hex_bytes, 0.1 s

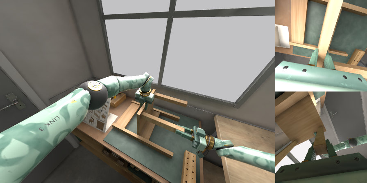R 226 471 284, -89 -1 46, -45 -23 -86, 32. L 43 460 439, -1 100 0, 89 0 -46, 20. Base. Head 3 36. Camera 734, 0 59 81, 100 0 0

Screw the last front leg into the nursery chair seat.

7FF8028057F5802AB2CDD800800800800800800FFF800800800800800
